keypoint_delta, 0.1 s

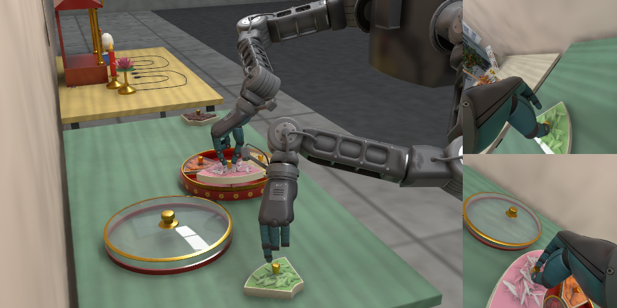R -25 540 1257, 1 100 -1, -97 0 -25, 4, tips 16 32 124, 17 57 126, 6 45 63, -10 43 56. L 61 563 860, 0 100 -1, 19 1 98, 20, tips 15 -22 125, 15 -71 125, 6 -43 75, -10 -40 67. Base. Camera 648, -1 38 92, 100 3 0

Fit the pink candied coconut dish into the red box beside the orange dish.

R479499516495501497503501508t502515495i502486495m500499500r500500500 L500500500501500504499500495t500501500i500500500m500500500r500500499
